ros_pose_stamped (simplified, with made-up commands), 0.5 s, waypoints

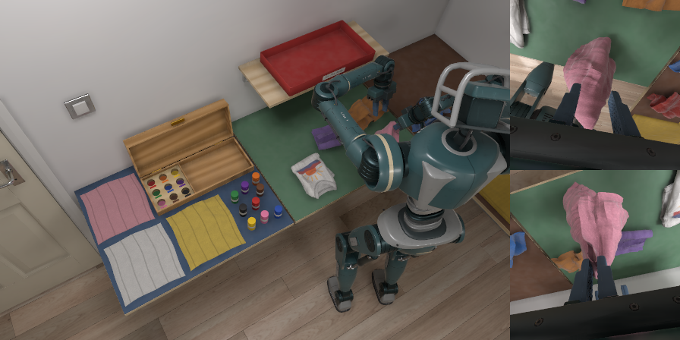R 339 -25 265, 37 13 -92, -32 95 1, 9. L 430 19 262, -27 -10 -96, 38 -93 -1, 40. Base. Camera -598 735 1570, 53 -10 -84, -17 -99 2
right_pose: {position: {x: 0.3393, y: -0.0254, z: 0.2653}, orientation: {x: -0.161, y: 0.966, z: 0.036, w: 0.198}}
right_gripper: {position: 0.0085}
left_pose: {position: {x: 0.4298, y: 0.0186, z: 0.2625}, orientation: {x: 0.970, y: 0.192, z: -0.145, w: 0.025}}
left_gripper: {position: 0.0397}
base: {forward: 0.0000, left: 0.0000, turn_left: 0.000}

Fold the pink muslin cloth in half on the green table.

right_pose: {position: {x: 0.3485, y: -0.0453, z: 0.2933}, orientation: {x: -0.133, y: 0.969, z: 0.029, w: 0.204}}
right_gripper: {position: 0.0044}
left_pose: {position: {x: 0.4362, y: 0.0545, z: 0.2817}, orientation: {x: 0.927, y: 0.334, z: -0.159, w: 0.055}}
base: {forward: -0.0001, left: 0.0001, turn_left: 0.000}
